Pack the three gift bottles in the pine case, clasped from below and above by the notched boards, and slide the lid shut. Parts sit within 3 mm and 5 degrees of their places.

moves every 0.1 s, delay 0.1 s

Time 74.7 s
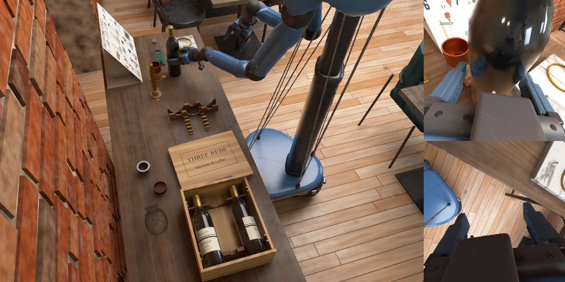C553 R525773618463593503424468557091e622746612 L446788612420542543548499588082e548742533

L500500501500500500460
L500500501500500500490
L500499500500500500490
L500493500500500500490
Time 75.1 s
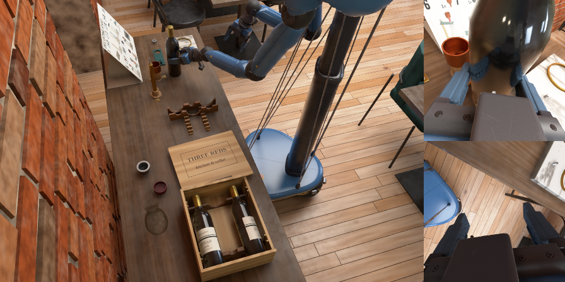C553 R525773618463593503424468557091e622746612 L446788612420542543548499588073e548742533

L500486501
L500477501
L500470501
L502472499
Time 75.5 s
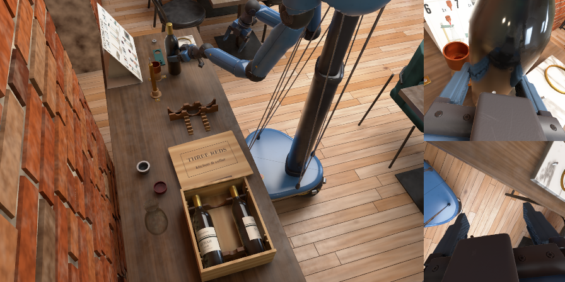C553 R525773618463593502424469557091e622746612 L446783612421544543548499588073e549743532

L502478499
L501487500
hold
hold
